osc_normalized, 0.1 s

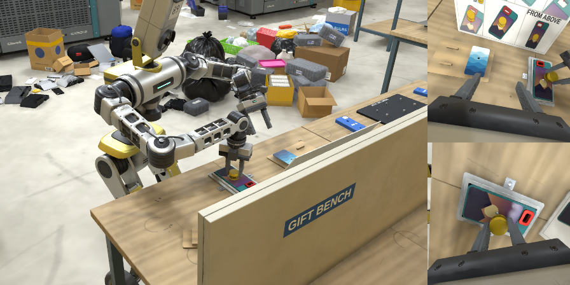R 447 -20 55, 0 0 -100, 97 26 0, 36. L 433 199 137, 61 -20 -77, -31 -95 0, 77. Base. Camera 1083 -1150 929, -47 73 -50, 83 55 2

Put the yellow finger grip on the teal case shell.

[-0.006, 0.023, -0.011, 0.000, 0.000, 0.000, 0.52, 0.000, 0.000, 0.000, 0.000, 0.000, 0.000, -0.40, 0.000, 0.000, 0.000]
